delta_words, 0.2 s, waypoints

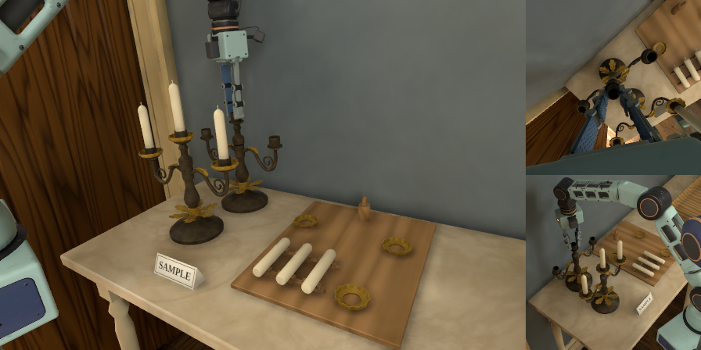R -84 162 881, 1 100 0, 52 0 -85, 27. Camera 428, -3 37 93, 100 8 0

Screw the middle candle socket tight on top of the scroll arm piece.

R left 1 away 1 cw 11 close 26
